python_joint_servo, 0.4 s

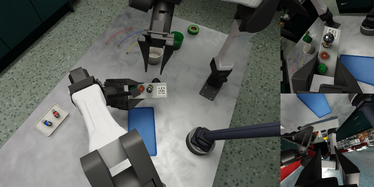R joints 36 2 80 78 34 -63, 246 -19 1115, -33 78 -53, -93 -36 6, 42. L joints 26 9 108 54 33 56, 263 20 1023, -28 -80 -53, -53 59 -61, 50. Camera 105 271 1546, 26 -40 -88, -82 -57 2
right.servo_j([0.624, 0.042, 1.390, 1.363, 0.593, -1.094])
right.gripper.move(0.042)
left.servo_j([0.453, 0.151, 1.880, 0.935, 0.574, 0.977])
left.gripper.move(0.050)

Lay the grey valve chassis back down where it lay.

right.servo_j([0.679, 0.000, 1.517, 1.231, 0.625, -1.055])
left.servo_j([0.454, 0.151, 1.880, 0.935, 0.574, 0.975])
left.gripper.move(0.040)
